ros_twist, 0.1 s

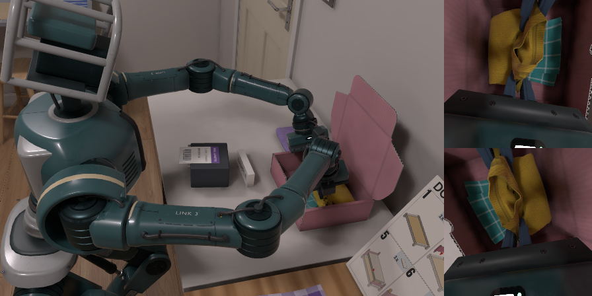R 631 -69 51, 29 25 -92, 95 -13 27, 6. L 643 30 48, 18 -39 -90, -96 13 -25, 9. Base. Camera 154 -796 830, 20 77 -61, 97 -22 3

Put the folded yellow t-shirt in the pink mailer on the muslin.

right_twist: {linear: {x: -0.005, y: 0.003, z: -0.014}, angular: {x: 0.04, y: 0.10, z: 0.03}}
right_gripper: {position: 0.004}
left_twist: {linear: {x: -0.008, y: -0.005, z: -0.010}, angular: {x: 0.04, y: 0.09, z: -0.07}}
left_gripper: {position: 0.005}
cmd_vel: {linear: {x: 0.000, y: 0.000}, angular: {z: 0.00}}
